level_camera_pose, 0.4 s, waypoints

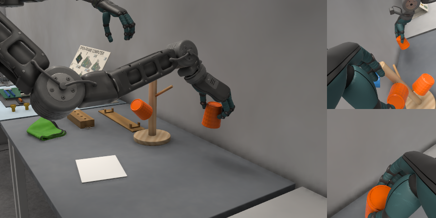R 165 278 1008, 8 84 54, 93 14 -35, 43, tips 15 14 124, 21 70 125, 4 74 125, -13 67 121. L -161 89 1257, 16 99 -3, -89 16 42, 53, tips 15 -13 124, 21 -81 126, 4 -81 126, -12 -82 121. Base. Camera 1262, 1 27 96, 100 -2 0
R541569502508584554593514465043t500500500i500500500m500500500r500500500 L460522564516599497411516542053t500500500i500500500m500500500r500500500 B500500500

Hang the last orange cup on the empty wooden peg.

R537562511489574567586540469028t501523496i499485496m500494499r500498500 L446522568524597497404524517053t500501500m500499500
